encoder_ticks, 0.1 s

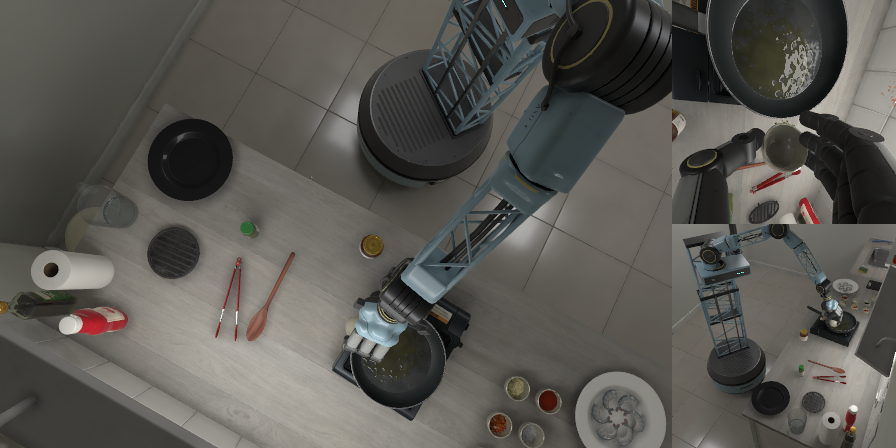R joints -62 67 -22 77 35 20 -18, 670 655 222, 33 21 -92, 66 65 38, 45, tips 0 -37 176, 30 28 177, 0 31 178, -30 35 178. Torso joints 830. Camera 699 523 1260, -6 -12 -99, -91 40 1
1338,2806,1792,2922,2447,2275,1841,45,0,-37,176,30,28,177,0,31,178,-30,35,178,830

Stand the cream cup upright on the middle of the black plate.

1433,2768,1881,2974,2484,2231,1801,30,0,-30,174,30,29,177,0,27,177,-30,26,177,830
